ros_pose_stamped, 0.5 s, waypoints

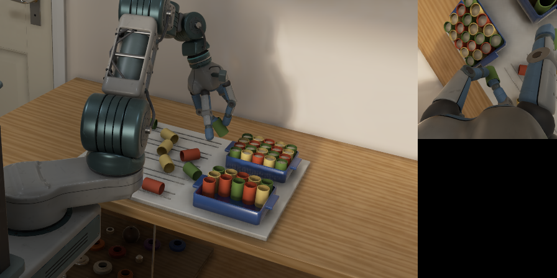R 641 -174 108, 6 -43 -90, -10 90 -43, 0, tips 0 -8 157, 117 0 145, 0 11 157, -117 0 145. Base. Camera -736 -620 764, 85 29 -44, 37 -93 9
pose: {position: {x: 0.6415, y: -0.1737, z: 0.1084}, orientation: {x: -0.055, y: 0.974, z: -0.219, w: 0.016}}
gripper: {position: 0.0000}
thumb: {thumb_x: 0.0000, thumb_y: -0.0078, thumb_z: 0.1575}
index: {index_x: 0.1167, index_y: 0.0000, index_z: 0.1446}
middle: {middle_x: 0.0000, middle_y: 0.0108, middle_z: 0.1568}
ring: {ring_x: -0.1167, ring_y: 0.0000, ring_z: 0.1445}
base: {forward: 0.0000, left: 0.0000, turn_left: 0.000}

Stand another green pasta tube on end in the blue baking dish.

pose: {position: {x: 0.5337, y: -0.2233, z: 0.1226}, orientation: {x: -0.027, y: 0.997, z: -0.075, w: 0.008}}
thumb: {thumb_x: 0.0000, thumb_y: -0.0068, thumb_z: 0.1564}
index: {index_x: 0.1161, index_y: 0.0000, index_z: 0.1451}
middle: {middle_x: 0.0000, middle_y: 0.0082, middle_z: 0.1555}
ring: {ring_x: -0.1154, ring_y: 0.0000, ring_z: 0.1453}
